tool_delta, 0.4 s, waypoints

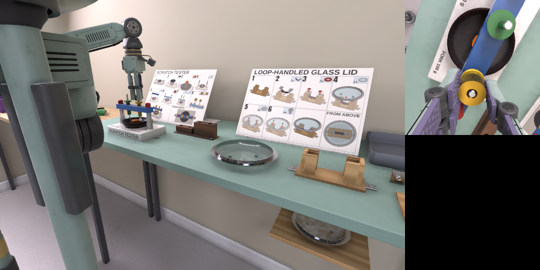R -266 103 864, 1 100 0, 17 0 99, 26. Base. Camera 274, 0 31 95, 100 2 0

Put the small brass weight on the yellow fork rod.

R500500507499501500515 B500500500
